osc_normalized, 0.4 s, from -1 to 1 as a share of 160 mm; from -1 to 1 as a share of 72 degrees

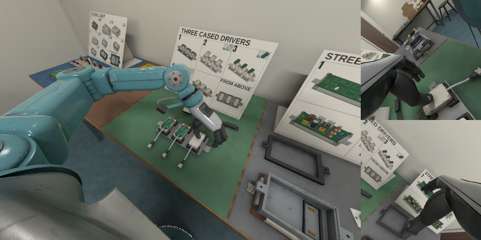R 534 -112 334, 0 0 -100, 100 0 0, 96, tips 15 -12 123, 21 106 124, 4 106 125. L 449 104 50, 1 -10 -100, 0 100 -10, 44, tips 15 -17 124, 21 -76 125, 4 -76 125. Base. Camera 200 44 410, 56 37 -74, 56 -83 0

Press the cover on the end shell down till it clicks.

[0.000, 0.000, 0.000, 0.000, 0.000, 0.000, -1.00, 0.000, 0.000, 0.000, 0.000, 0.000, 0.000, 0.000, 0.000, 0.000, -0.001, 0.001, -0.018, 0.000, 0.000, 0.000, 0.10, 0.000, 0.000, 0.000, 0.000, 0.000, 0.000, 0.000, 0.000, 0.000, 0.000, 0.000, 0.000]
